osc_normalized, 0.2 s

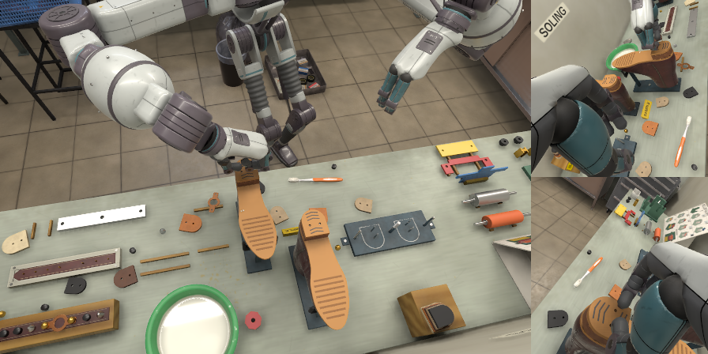R 545 -481 241, -1 0 -100, 37 93 0, 6, tips 24 37 134, 27 73 135, 9 54 93. L 621 -128 373, -1 0 -100, -29 96 0, 31, tips 22 -32 153, 29 -83 155, 5 -84 154. Base. Camera 909 -685 909, -41 30 -86, 54 84 3

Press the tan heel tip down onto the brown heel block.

[0.001, 0.000, -0.031, 0.004, -0.014, 0.000, 0.99, 0.000, 0.015, 0.001, 0.000, -0.020, 0.000, 0.000, 0.000, 0.000, 0.000, 0.000, 0.000, 0.000, 0.000, 0.000, 0.49, 0.000, 0.000, 0.000, 0.000, 0.000, 0.000, 0.000, 0.000, 0.000, 0.000, 0.000, 0.000]
